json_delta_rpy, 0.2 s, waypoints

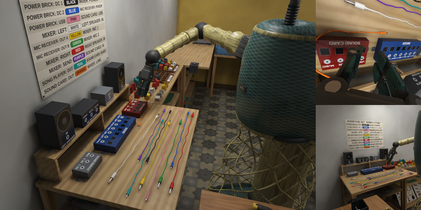R 628 -405 154, 33 29 -90, 48 77 42, 34. Base. Camera 741 908 762, -14 -87 -46, -99 15 2

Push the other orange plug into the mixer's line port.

{"arm": {"position": {"x": -8.0, "y": 11.6, "z": 9.3}, "rotation": {"roll": 17.9, "pitch": 0.4, "yaw": -5.5}}}
